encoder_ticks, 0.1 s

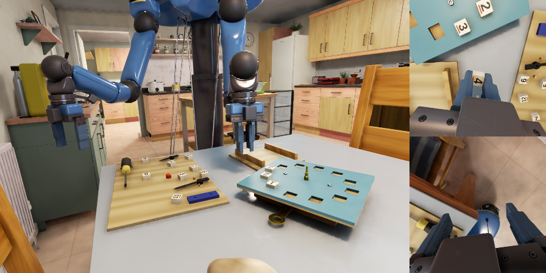R joints -8 28 83 0 -111 7, 590 -148 103, 0 0 -100, 0 -100 0, 94. L joints 22 2 116 0 -113 15, 423 354 86, 9 4 -100, 61 -80 3, 20. Torso joints 655. Base. Camera 1005 506 267, -88 -42 -24, -42 91 -5
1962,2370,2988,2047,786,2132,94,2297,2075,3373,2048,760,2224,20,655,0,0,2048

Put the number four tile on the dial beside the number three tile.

1962,2370,2989,2047,786,2132,94,2340,2094,3351,2044,762,2281,0,655,0,0,2048
